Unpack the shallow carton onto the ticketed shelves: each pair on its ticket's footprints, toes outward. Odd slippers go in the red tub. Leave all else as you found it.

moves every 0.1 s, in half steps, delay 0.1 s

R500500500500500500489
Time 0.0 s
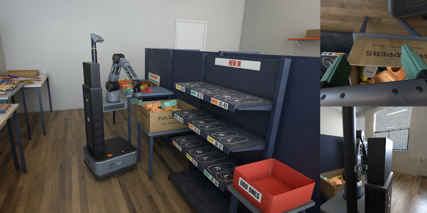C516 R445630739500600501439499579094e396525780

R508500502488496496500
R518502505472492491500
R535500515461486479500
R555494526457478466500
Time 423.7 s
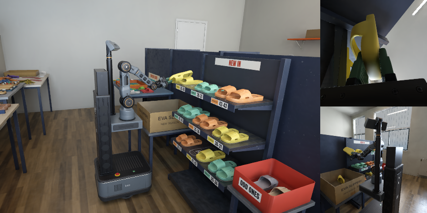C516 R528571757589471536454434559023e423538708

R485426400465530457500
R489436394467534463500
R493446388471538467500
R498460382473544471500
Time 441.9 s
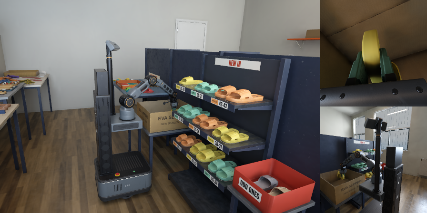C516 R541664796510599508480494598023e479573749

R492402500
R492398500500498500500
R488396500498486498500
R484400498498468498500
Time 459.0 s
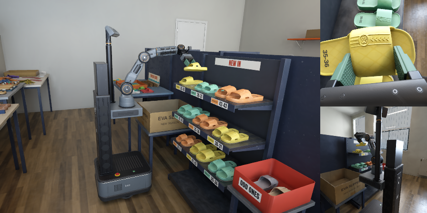C516 R568533700541566437417498444069e464518717

R509568480530530505500
R514556494516516504500
R510532500
hold
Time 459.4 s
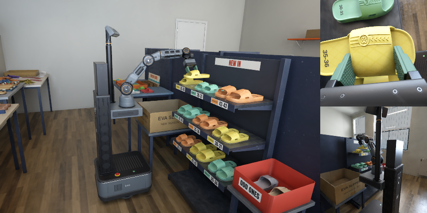C516 R570547696527579444408504461069e474524715

hold
hold
R504522506
R508544512
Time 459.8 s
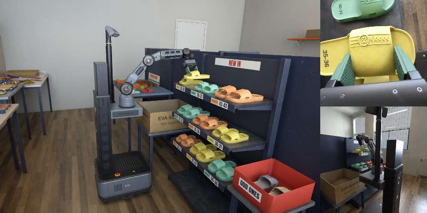C516 R570547696527579444408504461069e474524715

R510554514
R508552512
R504542508
R502532504
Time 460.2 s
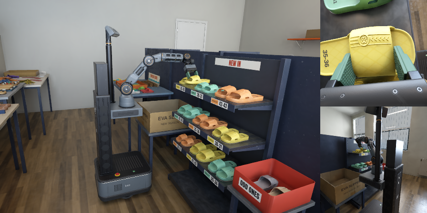C516 R572559698527579444408504461069e475525716

R502522502
R500514500500500502522
R500506500
R500502500
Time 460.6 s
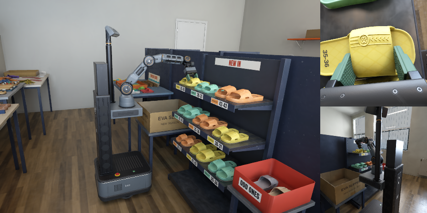C516 R572563699526579444408503461069e475525716

hold
hold
hold
hold
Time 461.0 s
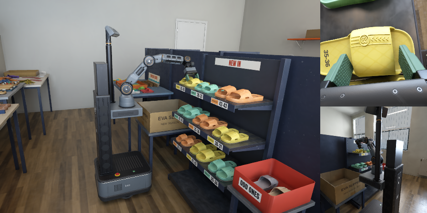C516 R572563699526579444408503461090e475525716

hold
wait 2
R492478516
R485452532502500500500
R473430543
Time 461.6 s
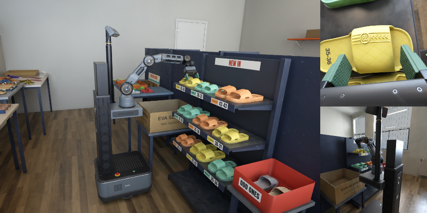C516 R572560701526579444408503461091e475525716

R463420539
R445412518
R426408490500500500503
R413408471
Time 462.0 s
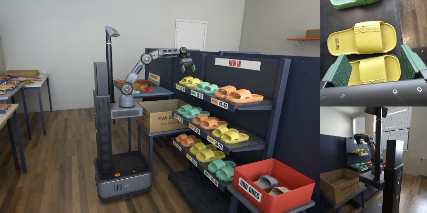C516 R562543707526579445408503461091e469521718

R409414467
R413426467
R421436468
R435450474
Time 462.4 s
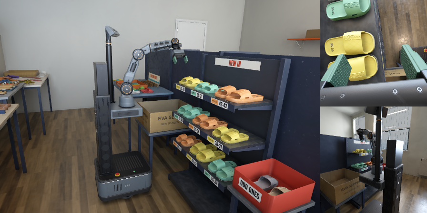C516 R543525700527579445408504460094e452512714

R451464481
R474480491
hold
hold
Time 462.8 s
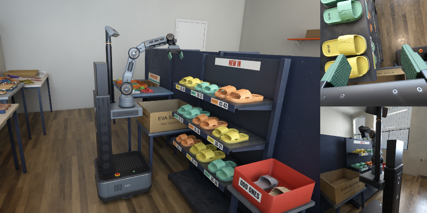C516 R534518696527579445408504461094e443509712

hold
hold
hold
hold
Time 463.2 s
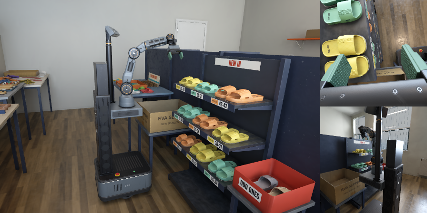C516 R534518697526579445408503461094e443509712

hold
hold
hold
hold
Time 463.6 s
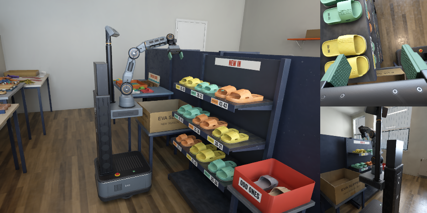C516 R534518697526579445408503461094e443509712

done
